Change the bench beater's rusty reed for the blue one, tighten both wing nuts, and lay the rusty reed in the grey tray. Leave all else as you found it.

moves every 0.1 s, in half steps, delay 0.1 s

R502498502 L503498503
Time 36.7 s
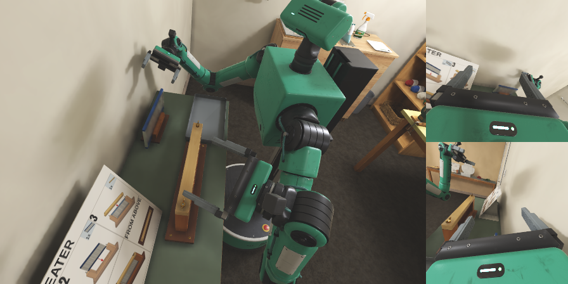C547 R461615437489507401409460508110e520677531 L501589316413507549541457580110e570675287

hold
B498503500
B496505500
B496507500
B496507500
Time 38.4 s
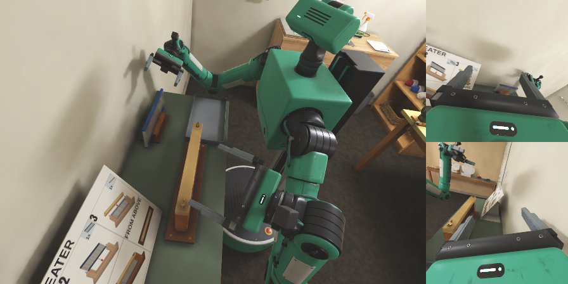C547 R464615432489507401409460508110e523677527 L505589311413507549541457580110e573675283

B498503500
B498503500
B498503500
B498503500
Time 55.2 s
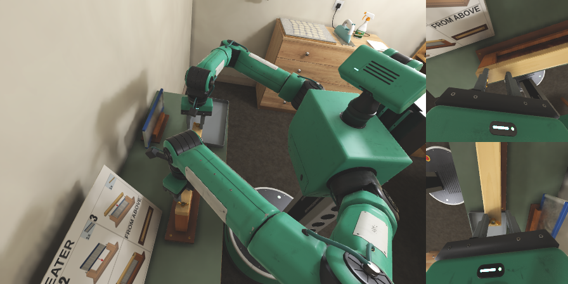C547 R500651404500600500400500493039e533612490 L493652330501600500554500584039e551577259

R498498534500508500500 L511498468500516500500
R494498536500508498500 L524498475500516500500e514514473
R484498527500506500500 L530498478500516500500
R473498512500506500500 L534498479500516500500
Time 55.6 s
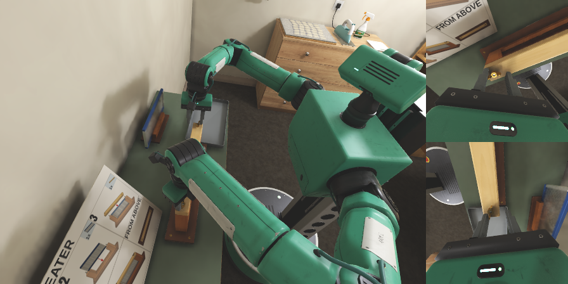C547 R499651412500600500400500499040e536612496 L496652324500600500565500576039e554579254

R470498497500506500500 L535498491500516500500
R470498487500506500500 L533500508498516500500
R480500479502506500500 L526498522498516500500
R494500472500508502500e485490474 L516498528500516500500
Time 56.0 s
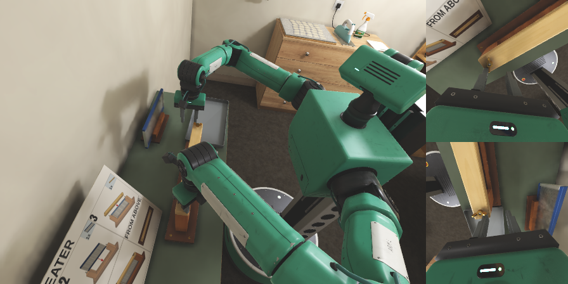C547 R493651411501600500400501504040e535612494 L502652323500600500574500568040e558580250

R501498467500508502500 L504498530500516500500
R505496468500506502500 L491498529502516500500
R516498477500506500500 L481498529502518500500
R528500486500508500500 L480498524500518500500e475508521
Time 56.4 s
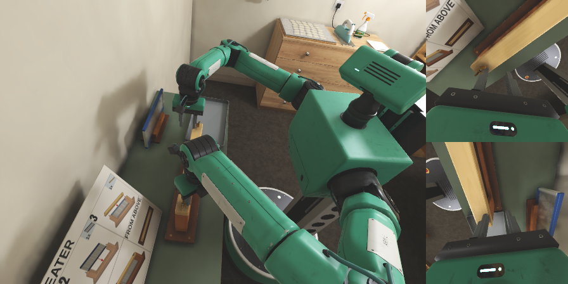C547 R493650404500600501400500509039e532610488 L502651328500600500581500558039e556579253

R536498496500508500500 L475498509500516500500e478514514
R536498506498506500500 L473498492502516500500
R527498518498506500500 L476498478502516500500
R516498528500508500500 L484498470500516500500
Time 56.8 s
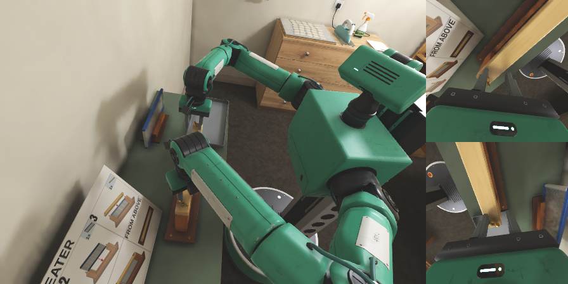C547 R499650404500600500401500514039e533610490 L496651329500600500588500547039e552581256

R510498535500508500500 L497498467500516502500
R506498536500506500500 L509498467500516502500
R495498532500506498500 L518498465500516500500
R482498525500506498500 L522498468498516500500
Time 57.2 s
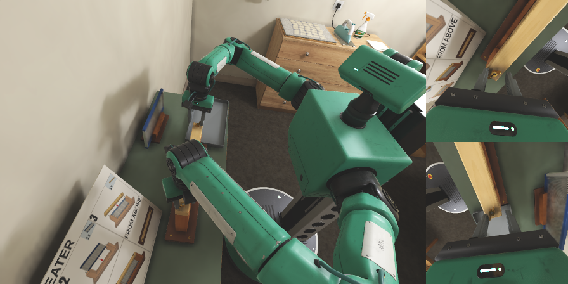C547 R500650411499600500402500519039e537611496 L496651323500600500593500538039e555582251

R472500514502506500500 L527500480498516500500
R468500505502508500500 L534498495500516500500
R474500490500508500500 L533498509500516500500
R483498478500506502500 L524498520500516500500
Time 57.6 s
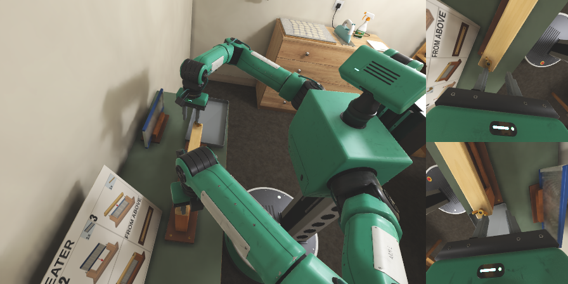C547 R495650414501600500403500524040e537611496 L501651319500600500597500526040e559583247

R490498471500506502500 L514498528500516500500
R493498470500508502500 L504498530500516500500
R505498470500508500500 L497498530500516500500
R518498475500506500500 L491498531500518498500
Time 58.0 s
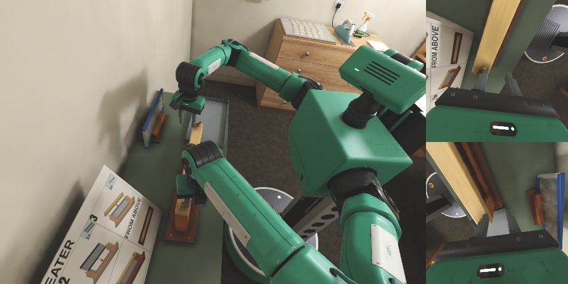C547 R492650407500600500404500529039e533611491 L504651324500600500599500513039e558582249

R529498482500506502500 L481496522500518498500
R535498491500506502500 L470496507502516500500
R533498508498508500500 L469498491502516502500
R526498522498508500500 L474498480502516502500
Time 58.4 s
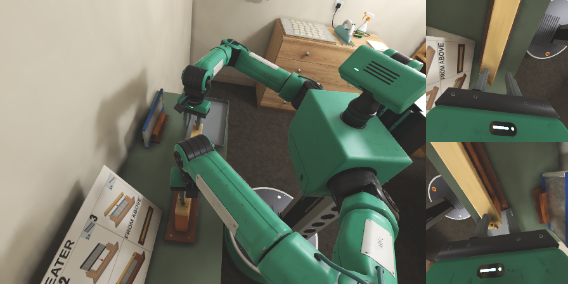C547 R498650405499600501406499534039e533610489 L499651327501600500600499501039e554582253

R520498529500506498500 L484498472500516500500
R516498530500506498500 L495498468500516500500
R507498532500506500500 L500498463500516502500
R496498534500506500500 L506498463500516502500
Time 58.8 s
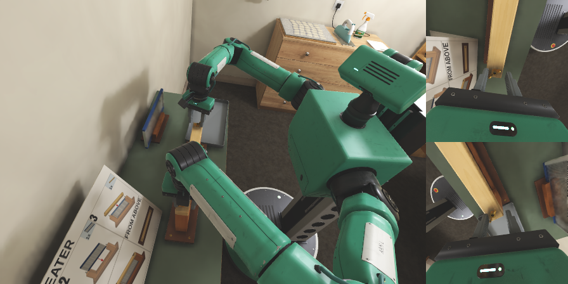C547 R501650411500600500408500539040e536611495 L496651321500600500599500488039e555584250

R484498527500506500500 L519498471500516500500
R473498519500508500500 L529498482500516500500
R471498502502508500500e491492486 L533498497498516500500
R473498486502506500500 L530498511498516500500
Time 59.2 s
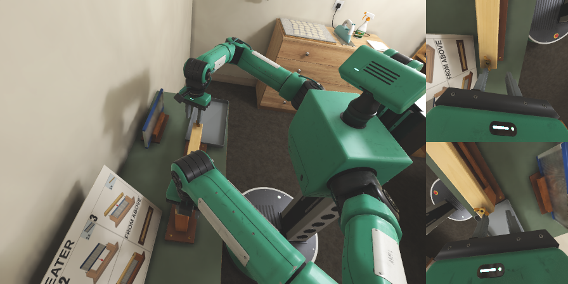C547 R497650415500600500410500544040e538612498 L500651315499600500597501476040e560585245

R479498477500506500500 L522500519500516500500
R485498476500508502500 L515498524500518500500
R494498472500508502500 L510498529500518498500
R503498470500508502500 L505498534500516498500
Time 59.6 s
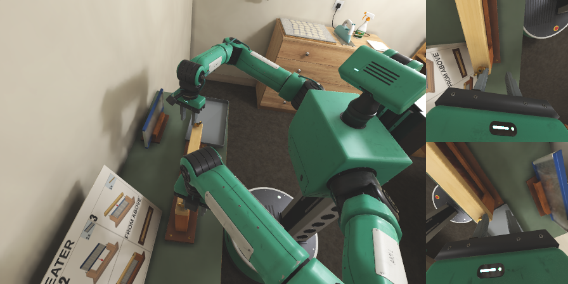C547 R493650411501600500412500547039e535610493 L503651319499600500594500466039e560585245

R516498473500506500500 L489498528500516500500
R527498481500506500500 L475498519502516500500
R534498493500508500500 L468498505502516500500
R535498508498508500500 L467498492500516500500
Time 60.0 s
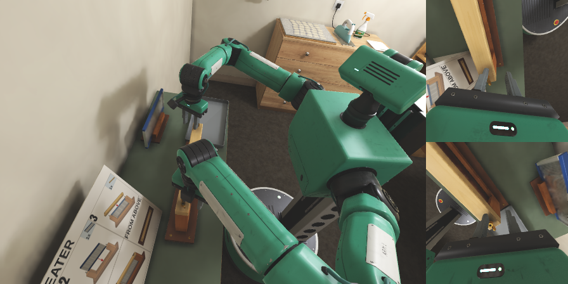C547 R495650406500600501414500552039e533609490 L501651324500600500589500455039e556584249

R528498521498506500500 L472498479500516502500e495500503
R522498521500506500500 L479498477500516502500e503490503
R519498506 L488498491500510500500e498488510
R514498493 L493496511
